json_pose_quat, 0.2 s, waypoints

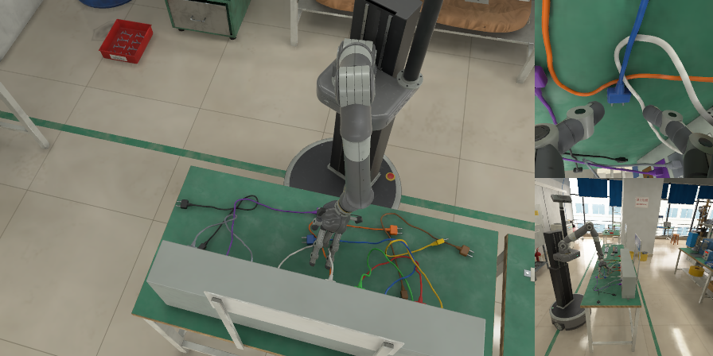R 508 192 840, 39 -26 -88, 75 64 14, 47, tips 0 -36 176, 30 123 159, 0 34 178, -30 123 159. Base. Camera 1091 554 2471, -35 -35 -87, -64 77 -5
{"arm": {"position": [0.508, 0.192, 0.840], "rotation": [0.239, 0.421, 0.874, -0.033], "gripper": 0.047, "thumb": [0.000, -0.036, 0.176], "index": [0.030, 0.123, 0.159], "middle": [0.000, 0.034, 0.178], "ring": [-0.030, 0.123, 0.159]}, "base": [0.000, 0.000, 0.000]}

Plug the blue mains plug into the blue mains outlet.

{"arm": {"position": [0.510, 0.190, 0.837], "rotation": [0.231, 0.409, 0.882, -0.034], "thumb": [0.000, -0.035, 0.176], "index": [0.030, 0.126, 0.156], "middle": [0.000, 0.033, 0.178], "ring": [-0.030, 0.125, 0.157]}}
